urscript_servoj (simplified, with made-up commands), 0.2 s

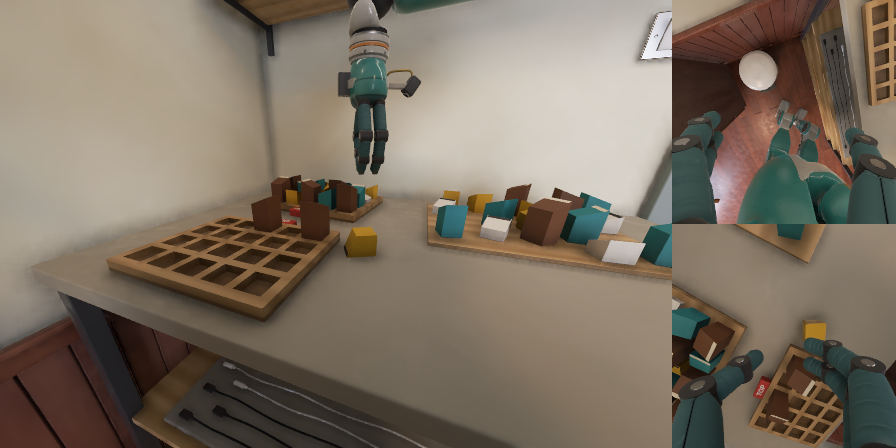R joints 114 76 -82 98 -78 87 66, 528 -262 945, 1 -1 -100, -94 33 -1, 42, tips 0 -31 145, 12 29 147, -12 28 147. L joints 125 91 -58 136 -51 101 11, 300 220 1073, 1 0 -100, 38 -93 0, 126, tips 0 75 145, 12 -74 147, -12 -74 147. Torso joints 408. Base. Head -26 20. Camera 183 -41 977, 85 -41 -34, -44 -90 0
right: servoj([1.9839, 1.3209, -1.4295, 1.7066, -1.3570, 1.5255, 1.1549])
right: rq_move(170)
right: set_thumb([0.000, -0.031, 0.145])
right: set_index([0.012, 0.029, 0.147])
right: set_middle([-0.012, 0.028, 0.147])
left: servoj([2.1763, 1.5870, -1.0135, 2.3656, -0.8880, 1.7556, 0.1998])
left: rq_move(0)
left: set_thumb([0.000, 0.075, 0.145])
left: set_index([0.012, -0.074, 0.147])
left: set_middle([-0.012, -0.074, 0.147])
set_torso([0.408])
set_base([0.000, 0.000, 0.0000])
set_head([-0.4512, 0.3483])

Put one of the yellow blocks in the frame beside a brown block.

right: servoj([1.9613, 1.3330, -1.4006, 1.7651, -1.3667, 1.5242, 0.8879])
right: rq_move(162)
right: set_thumb([0.000, -0.033, 0.145])
right: set_index([0.012, 0.031, 0.147])
right: set_middle([-0.012, 0.031, 0.147])
